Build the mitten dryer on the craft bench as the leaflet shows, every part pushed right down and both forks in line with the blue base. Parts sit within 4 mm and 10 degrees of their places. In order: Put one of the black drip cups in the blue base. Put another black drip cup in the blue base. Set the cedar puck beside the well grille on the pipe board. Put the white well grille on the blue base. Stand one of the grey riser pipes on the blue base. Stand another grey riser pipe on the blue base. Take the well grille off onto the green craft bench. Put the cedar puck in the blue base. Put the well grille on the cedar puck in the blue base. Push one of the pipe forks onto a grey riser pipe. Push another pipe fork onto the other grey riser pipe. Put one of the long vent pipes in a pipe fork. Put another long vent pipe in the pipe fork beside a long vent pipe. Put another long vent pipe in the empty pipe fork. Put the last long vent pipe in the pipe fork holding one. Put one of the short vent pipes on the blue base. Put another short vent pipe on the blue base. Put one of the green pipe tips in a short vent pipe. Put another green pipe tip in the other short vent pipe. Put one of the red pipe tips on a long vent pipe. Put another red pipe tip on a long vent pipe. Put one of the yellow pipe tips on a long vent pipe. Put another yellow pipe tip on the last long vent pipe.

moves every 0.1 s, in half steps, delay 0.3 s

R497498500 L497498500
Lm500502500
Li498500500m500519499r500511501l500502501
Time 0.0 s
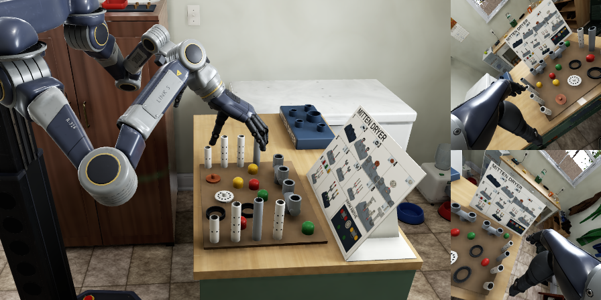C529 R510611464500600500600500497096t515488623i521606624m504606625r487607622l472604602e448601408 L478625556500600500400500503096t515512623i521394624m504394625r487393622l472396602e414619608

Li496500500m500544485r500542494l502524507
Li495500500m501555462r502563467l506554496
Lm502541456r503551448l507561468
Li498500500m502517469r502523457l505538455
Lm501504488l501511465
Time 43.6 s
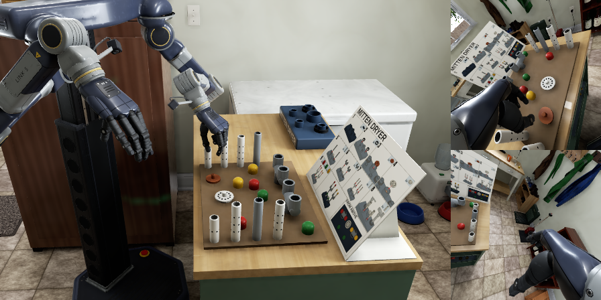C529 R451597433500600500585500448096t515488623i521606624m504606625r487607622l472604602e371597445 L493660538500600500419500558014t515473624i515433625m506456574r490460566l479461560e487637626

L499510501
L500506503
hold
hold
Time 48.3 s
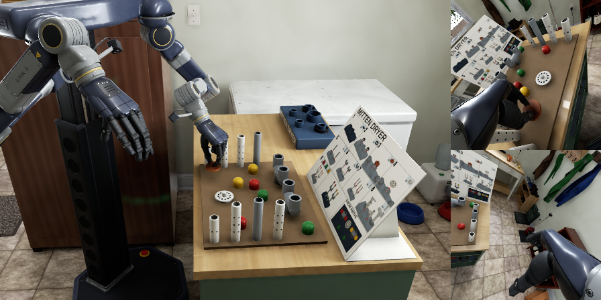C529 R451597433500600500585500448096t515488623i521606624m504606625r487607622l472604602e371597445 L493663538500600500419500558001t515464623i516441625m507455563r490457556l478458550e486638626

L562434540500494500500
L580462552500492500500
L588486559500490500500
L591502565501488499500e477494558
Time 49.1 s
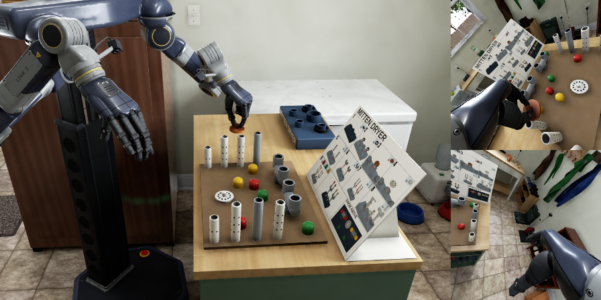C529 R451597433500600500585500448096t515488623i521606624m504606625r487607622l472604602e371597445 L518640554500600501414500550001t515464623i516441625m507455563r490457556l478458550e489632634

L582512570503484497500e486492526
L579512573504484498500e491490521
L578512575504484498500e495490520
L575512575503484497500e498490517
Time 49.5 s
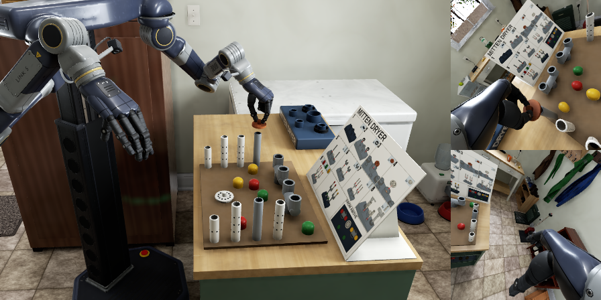C529 R451597433500600500585500448096t515488623i521606624m504606625r487607622l472604602e371597445 L537643568501600503409500541001t515464623i516441625m507455563r490457556l478458550e485631641

L574512576504482496500e502488516
L572512578506484497500e505484513
L571512579506484497500e507484510
L568510582506484497500e510482510
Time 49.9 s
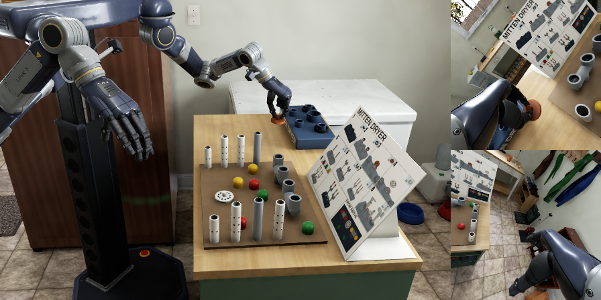C529 R451597433500600500585500448096t515488623i521606624m504606625r487607622l472604602e371597445 L555646585501600505404500529001t515464623i516441625m507455563r490457556l478458550e485628645

L567512583507484498500e513482510
L565512585507486498500e516480507
L563512585507486498500e517478505
L561510586508488497500e518476504
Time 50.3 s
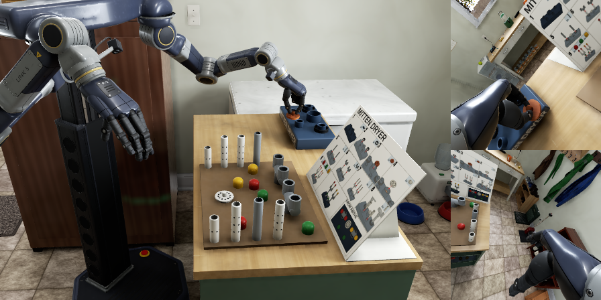C529 R451597433500600500585500448096t515488623i521606624m504606625r487607622l472604602e371597445 L571649602501599510402499517001t515464623i516441625m507455563r490457556l478458550e487624648

L558510586508488497500e521476501
L556512586508490497500e521476498
L551514582507492498500e524474495
L540520566507494498500
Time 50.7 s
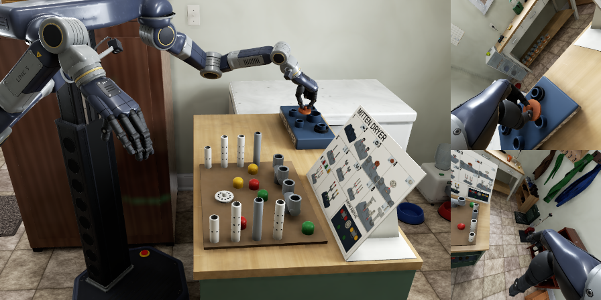C529 R451597433500600500585500448096t515488623i521606624m504606625r487607622l472604602e371597445 L585652621500599516400499507001t515464623i516441625m507455563r490457556l478458550e491619649

L526526545504496498500
L513526524
L504520510
L499514501
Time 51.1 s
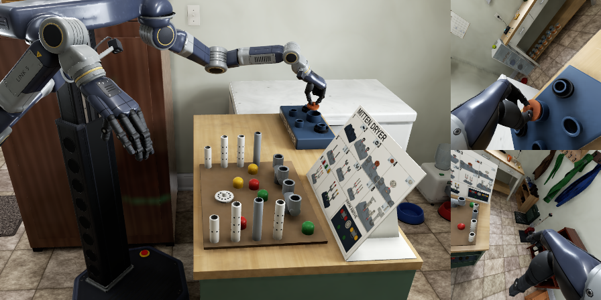C529 R451597433500600500585500448096t515488623i521606624m504606625r487607622l472604602e371597445 L595655637499598520400499502001t515464623i516441625m507455563r490457556l478458550e494615648

L497508500
hold
hold
hold
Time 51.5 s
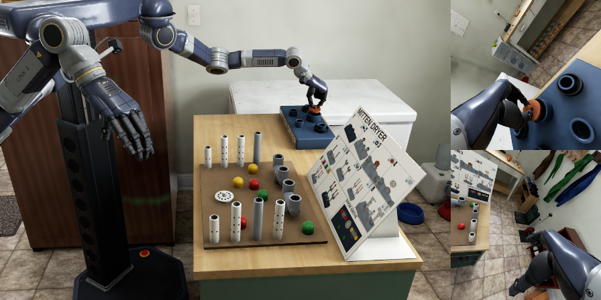C529 R451597433500600500585500448096t515488623i521606624m504606625r487607622l472604602e371597445 L597660640500598521400499501001t515464623i516441625m507455563r490457556l478458550e495616647

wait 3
L496498499
hold
L497498500
hold
hold
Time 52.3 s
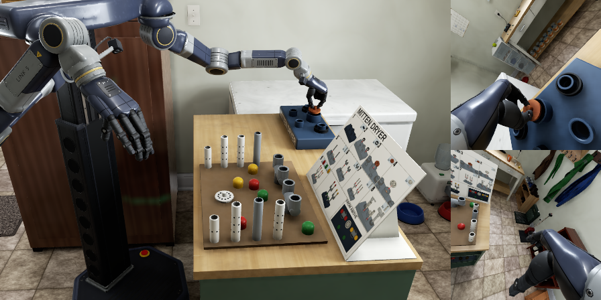C529 R451597433500600500585500448096t515488623i521606624m504606625r487607622l472604602e371597445 L597660640500598521400500501001t515464623i516441625m507455563r490457556l478458550e495616647

L499502501
L499508501
L497508497
L497506494
L498506493
L497506494499500499500
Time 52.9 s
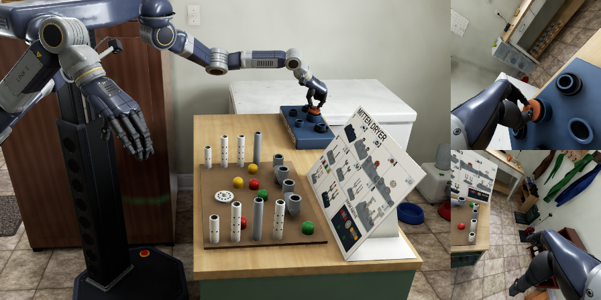C529 R451597433500600500585500448096t515488623i521606624m504606625r487607622l472604602e371597445 L597661640500598521400499501001t515464623i516441625m507455563r490457556l478458550e495616646

L497504500490500499500
L497504506482500499500t504484495
L497510509473500499500
L497512511470500499500
